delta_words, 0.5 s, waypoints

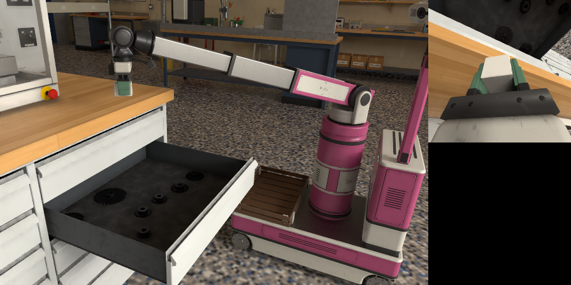R -310 302 1187, -1 100 0, 18 0 -98, 40. Camera 728, 1 39 92, 100 -3 0

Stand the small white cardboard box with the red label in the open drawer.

R right 114 down 41 near 23 ccw 16 close 6
